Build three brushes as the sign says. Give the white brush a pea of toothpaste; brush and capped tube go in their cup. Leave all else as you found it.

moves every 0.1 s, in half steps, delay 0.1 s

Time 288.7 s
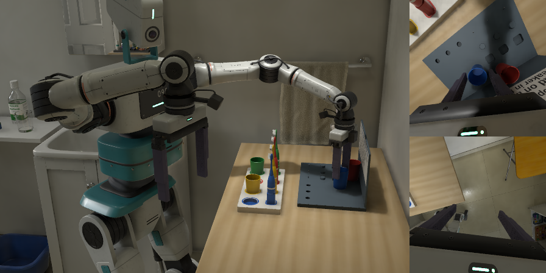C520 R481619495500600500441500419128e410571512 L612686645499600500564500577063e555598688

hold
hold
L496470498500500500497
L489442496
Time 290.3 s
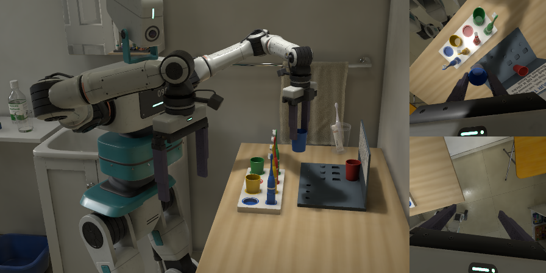C520 R481619495500600500441500419128e410570512 L570643633501600501572499569053e547577704

L405464473501508502500
L401480472501508502500
L403500470500508503500
L410524472500506503500
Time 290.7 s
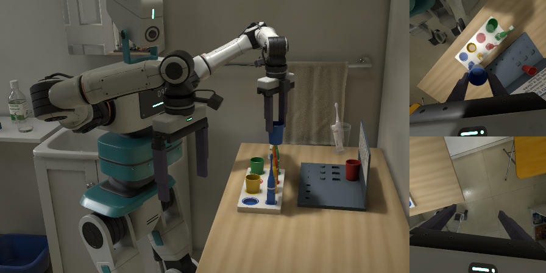C520 R481619495500600500441500419128e410571512 L549635627501600501576499565053e545570701

L432558480500504503500
L458588489498504501500e513516478
L476602494e514524480
L485604495
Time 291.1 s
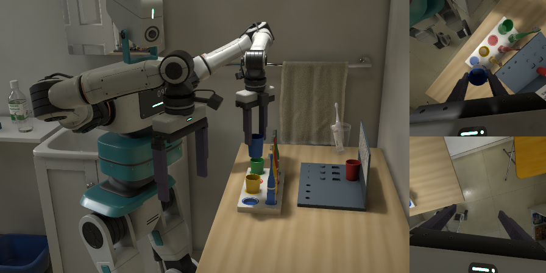C520 R481619495500600500441500419128e410570512 L534646622500600501578499562053e547570695

L488606495
L489602496
L490588498500502500500
L493570498e511528480
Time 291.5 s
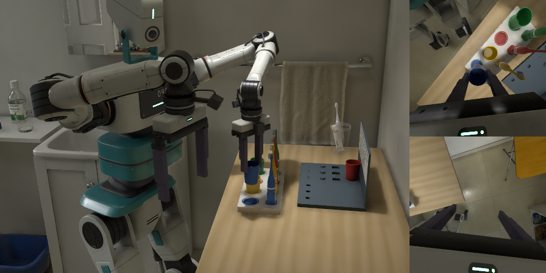C520 R481619495500600500441500419128e410571512 L530670622500600501578500562053e551579689

L499546498e505516485
L500526500e503508495
L500510500
L500504500
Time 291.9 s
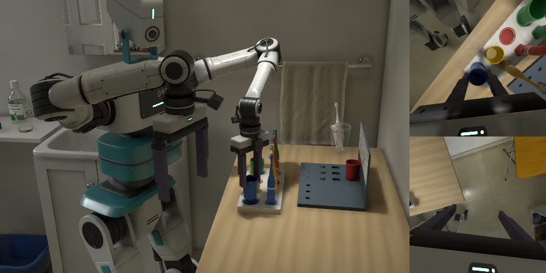C520 R481619495500600500441500419128e410571512 L530681621500600501579499561053e553583685

hold
hold
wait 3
L500502500
L501506502501500502500
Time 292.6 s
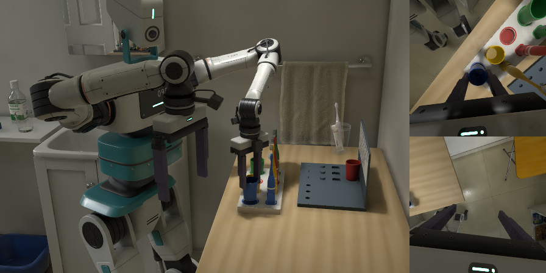C520 R481619495500600500441500419128e410571512 L530682621500600501579499561053e553583685

L503508500
L502510499501500502500
L499510498
L498510501
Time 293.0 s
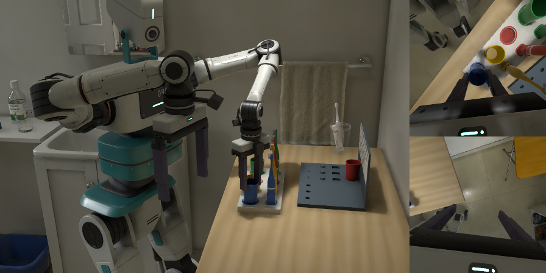C520 R481619495500600500441500419128e410571512 L530684621499600502579500561053e553584685

L500510500
L500508500
L500508500
L500510500
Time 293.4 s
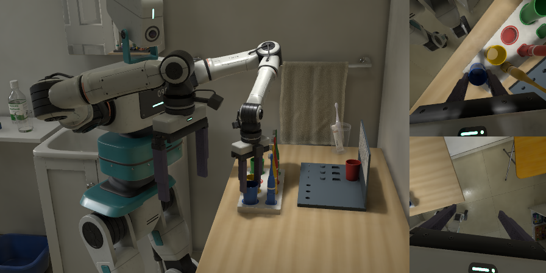C520 R481619495500600500441500419128e410571512 L530686621499600502579500561053e553586684

L500510500
L500510500
hold
L500502500
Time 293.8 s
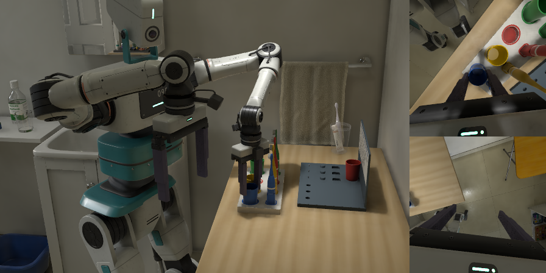C520 R481619495500600500441500419128e410571512 L530688621499600502579500561053e554587683

hold
hold
L500500500500500500513
hold
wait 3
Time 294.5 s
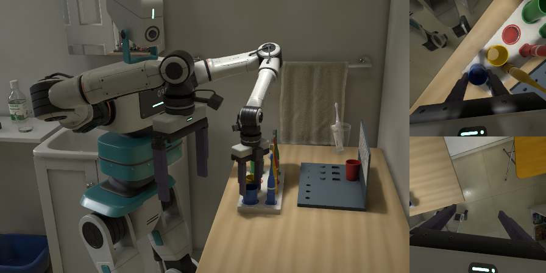C520 R481619495500600500441500419128e410571512 L530688621499600502579500561066e554587683

hold
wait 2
L500472500
L503442500
L507418502500498500500e489458530
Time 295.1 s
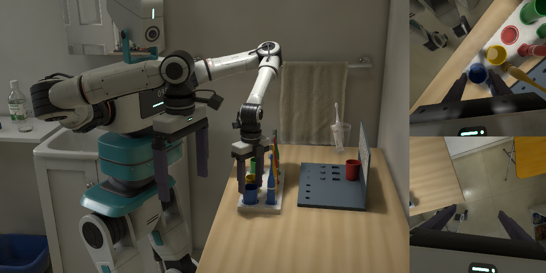C520 R481619495500600500441500419128e410571512 L530684621499600502579500561066e553586684

L512406505500496500500e485454534
L522402510502494499500e483458538
L532404515502494499500e483466544
L541406517500492497500e481472543
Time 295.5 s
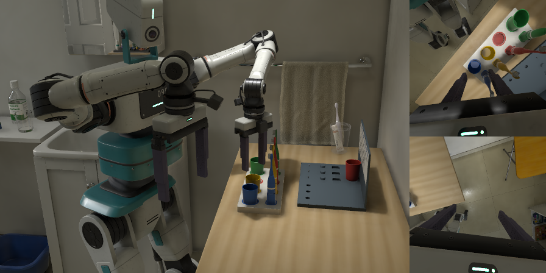C520 R481619495500600500441500419128e410571512 L534663623500600501577499564066e550577692

L550414521500490497500e482478540
L568438526499486496500
L586466532499482493500
L597490538499478493500
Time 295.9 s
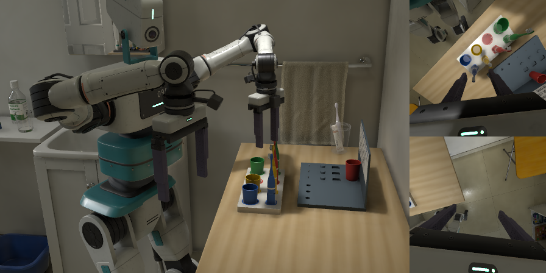C520 R481619495500600500441500419128e410571512 L547647628503600500571498571066e546573702

L599504538499478493500
L598510540499480493500
L598508540498478494500e496514522
L599508538496478493500e496508517
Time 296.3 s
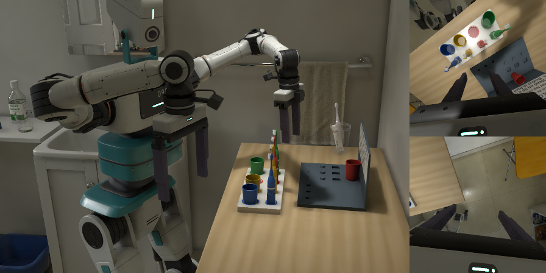C520 R481619495500600500441500419128e410571512 L569647637507600500558497581066e545577709

L599508538498480491500
L598508540498480491500
L599508538496478493500
L599506538496478493500
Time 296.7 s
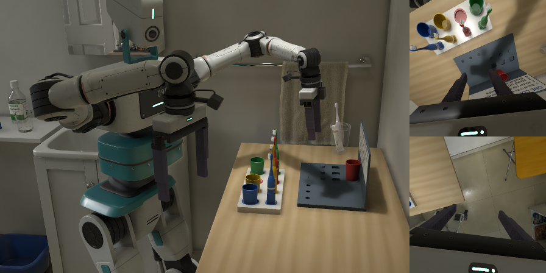C520 R481619495500600500441500419128e410571512 L590649646512599498544496590066e545580712

L599506538496480493500
L598506537495480491500
L598510537495480491500
L594520535496480493500
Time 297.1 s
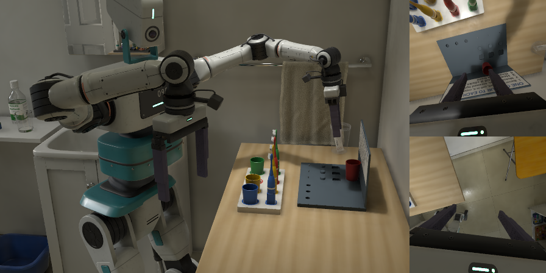C520 R481619495500600500441500419128e410571512 L612650654516599497528498596066e547582709

L586534532495482494500e515514466
L557562520496488495500
L525588507
L507588499
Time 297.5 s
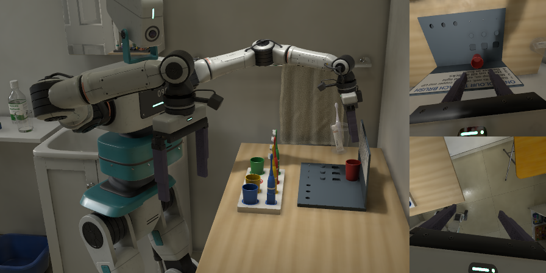C520 R481619495500600500441500419128e410570512 L628661661519598497517500599066e550586702

L502570496500500497500
L500544497
L499526498
L499512498
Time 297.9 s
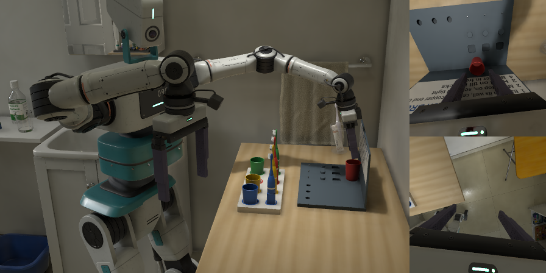C520 R481619495500600500441500419128e410570512 L628674661520598497517500599066e552592701

hold
L500500500
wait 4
L500524500
L502548499
